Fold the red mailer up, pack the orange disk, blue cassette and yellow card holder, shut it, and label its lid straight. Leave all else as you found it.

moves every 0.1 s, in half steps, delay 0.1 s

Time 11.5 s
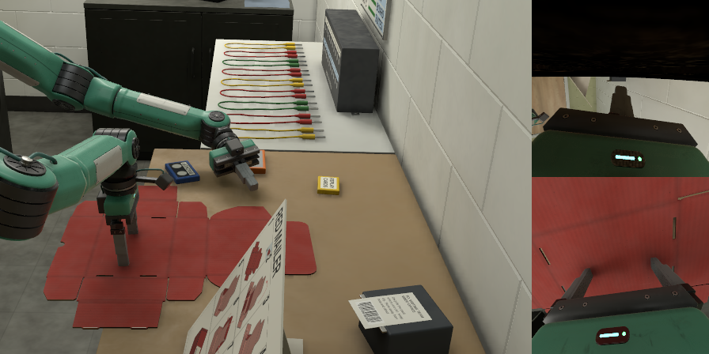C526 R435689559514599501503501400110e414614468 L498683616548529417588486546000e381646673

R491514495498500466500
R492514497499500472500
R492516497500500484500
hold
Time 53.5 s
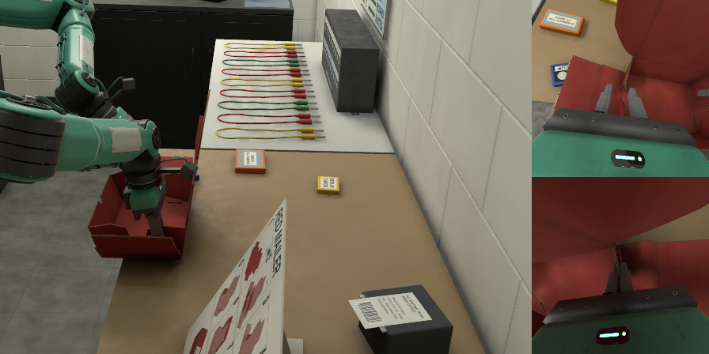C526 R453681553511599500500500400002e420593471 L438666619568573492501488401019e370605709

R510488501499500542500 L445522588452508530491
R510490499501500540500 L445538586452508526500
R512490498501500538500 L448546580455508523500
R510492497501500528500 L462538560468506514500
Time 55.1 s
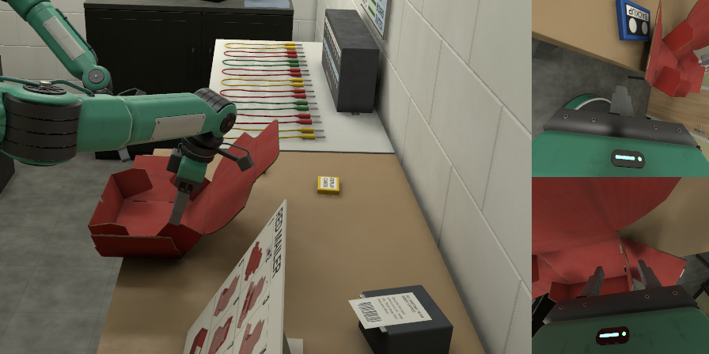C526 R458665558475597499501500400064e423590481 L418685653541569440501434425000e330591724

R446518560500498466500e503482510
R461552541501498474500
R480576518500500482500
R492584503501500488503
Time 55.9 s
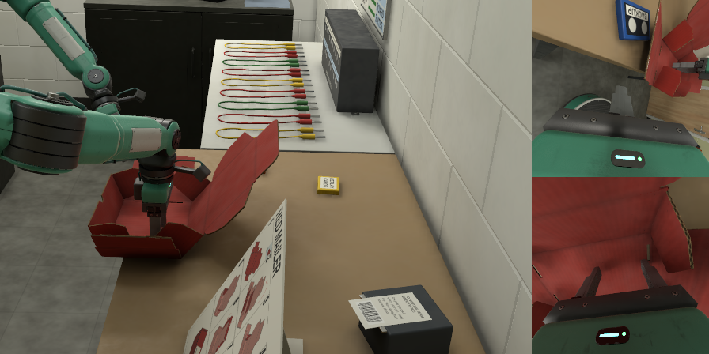C526 R449690568500600500502500400074e422599485 L418685653541569440501434425000e330591724

R498520498
hold
hold
hold
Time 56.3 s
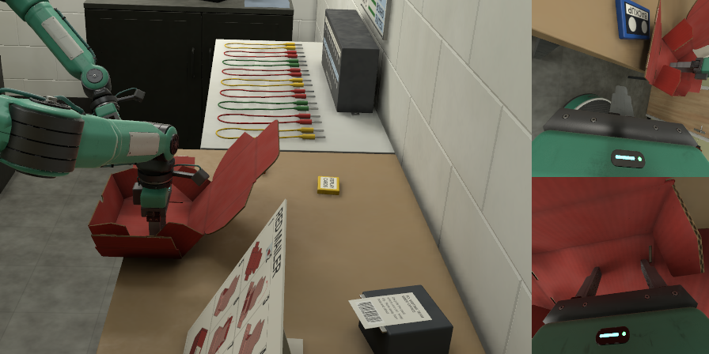C526 R449690568500600500502500400074e422599486 L418685653541569440501434425000e330591724

hold
L502498498
hold
hold
hold
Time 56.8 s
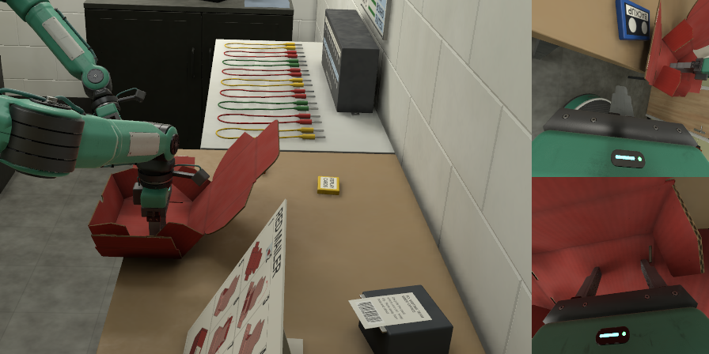C526 R449690568500600500502500400074e422599486 L418685653541569440501434425000e331592724

L514514486
L530526471
L541518461e550530488
L543498459e544520489
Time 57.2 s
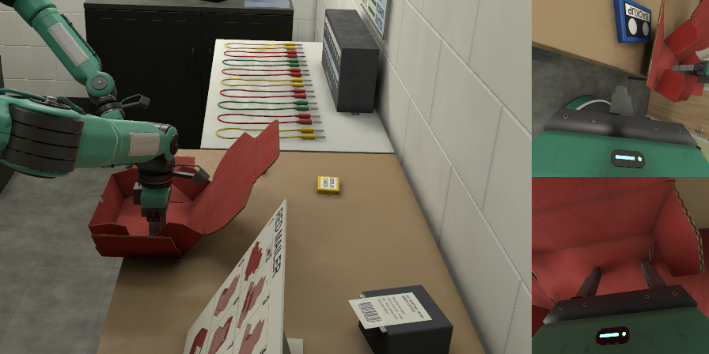C526 R449690568500600500502500400074e422599486 L424689648541569440501434425000e338596722

L536466466
L531436474
L526424471
L525426463
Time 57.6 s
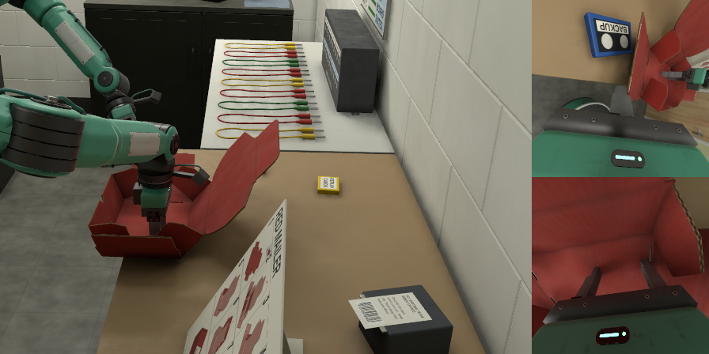C526 R449690568500600500502500400074e422599486 L431677642541569440501434425000e342594721

L524432453
L521438444
L516452434
L514464423
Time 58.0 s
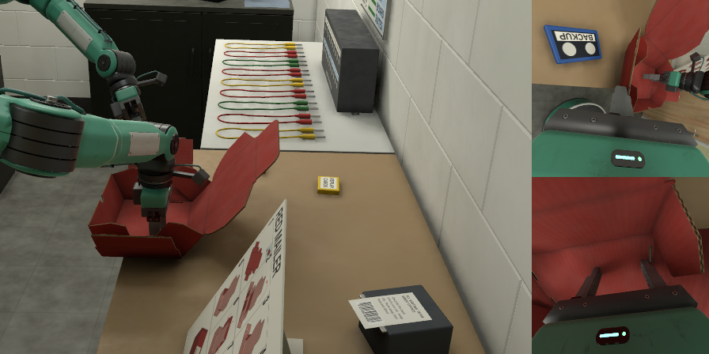C526 R449690568500600500502500400074e422599486 L436664630541569440501434425000e348592720

L510476419500500500500e561504477
L510486419e563506476
L506498422
L503506428
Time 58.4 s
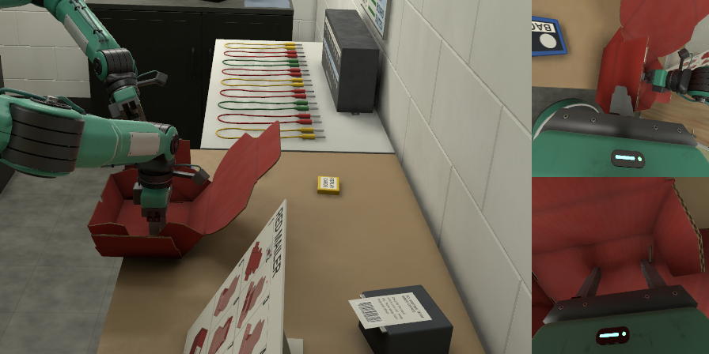C526 R449690568500600500502500400074e422599486 L438661612541569440501434425000e361594715

L500510434
L500508448500500500500
L499496490
L498484532
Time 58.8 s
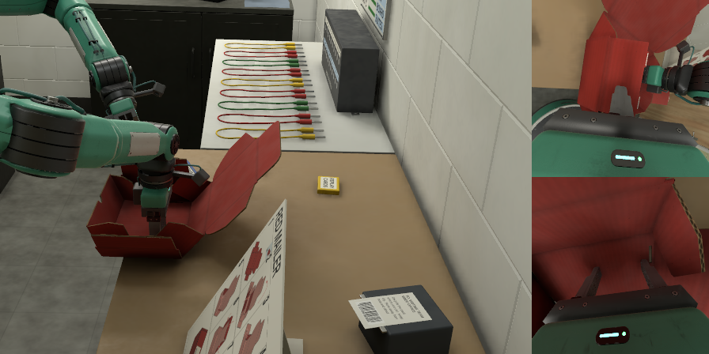C526 R449690568500600500502500400074e422599486 L438662604541569441501434425000e367598712

L498482562
L499486576e448466528
L500488583e444466527
L501486577
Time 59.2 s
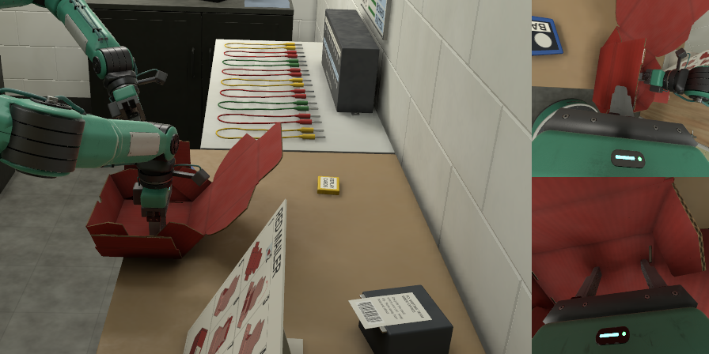C526 R449690568500600500502500400074e422599486 L437659619542569440501434425000e356591718

L502468565504500502500
L509450543509502507515
L526468503526508521500
L542496469540514533528
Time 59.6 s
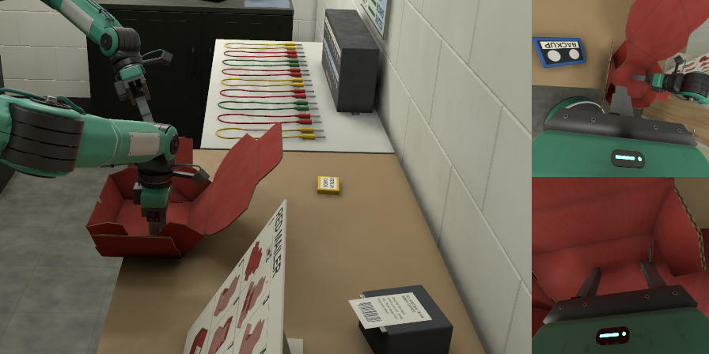C526 R449690568501600500502500400074e422599485 L440651629534577446504441419015e354587719

L552508454547514540500
L552508454549514540514e659468407
L548506458550514538500e649462387
L545504459548514538508
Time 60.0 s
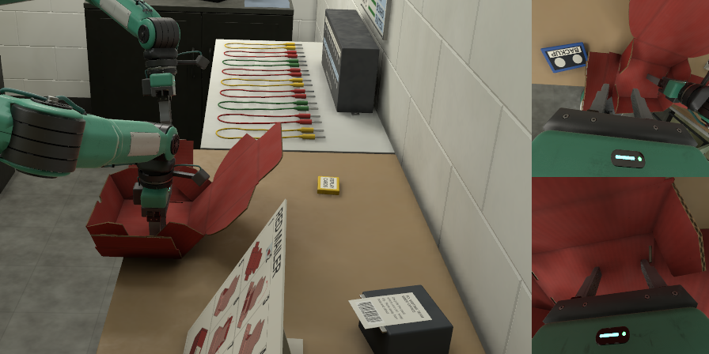C526 R449690568500600500502500400074e422599486 L451653619503597476506475403042e387581699

L541502465540512533500
L532500470533510526500
L516500484518506514500
hold
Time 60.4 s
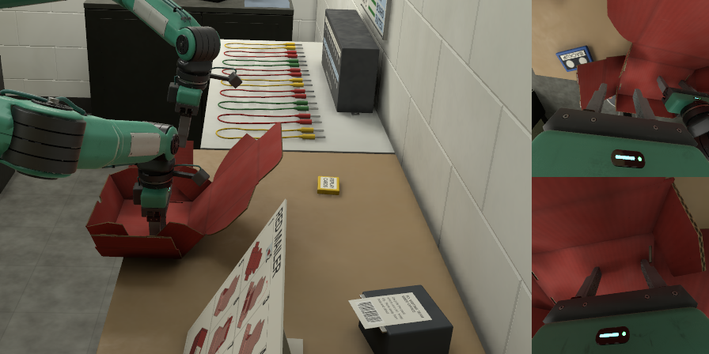C526 R449690568500600500502500400074e422599486 L458654613482598499502499400050e404578679

L500500502
L500500500500500500500
L500500498
L502502498
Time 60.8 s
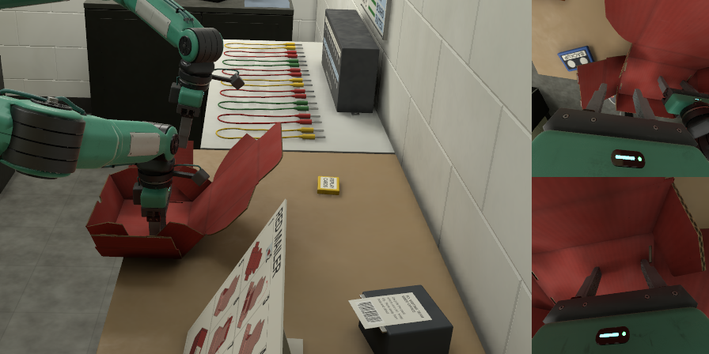C526 R449690568500600500502500400074e422599486 L458654613482598499502500400050e404578679

L510516499501500508500
L520534498500500520500
L527554495501500526500
L527566495501500528500e533550430
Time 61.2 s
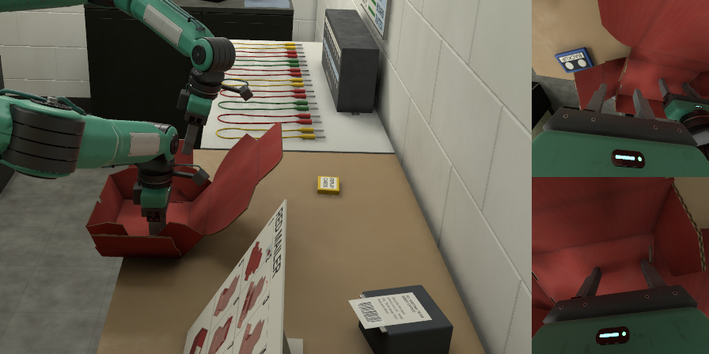C526 R449690568500600500502500400074e422599486 L462661612470595499502500400050e409584671

L504568497500500518500e520546454
L484564498e504538486
L476554501e500528498
L480544500500500498475
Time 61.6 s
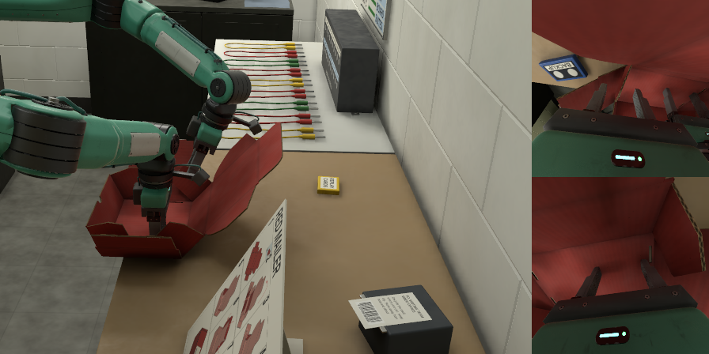C526 R449690568500600500502500400074e422599486 L460675612462592499502500400050e411592666

L488526497
L497508494500500500460
L501500492500500500474
L501500494
